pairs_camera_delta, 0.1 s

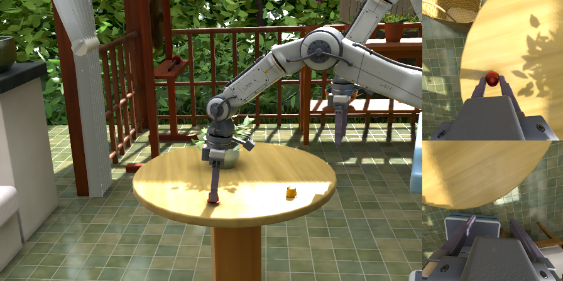R 402 -12 1556, 4 95 31, 40 -30 87, 80. L 8 145 1353, -8 95 31, 6 -31 95, 31. Camera 1184, -4 -95 -31

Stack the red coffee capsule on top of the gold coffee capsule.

L: position x=+23 y=-22 z=-3 grip=-4
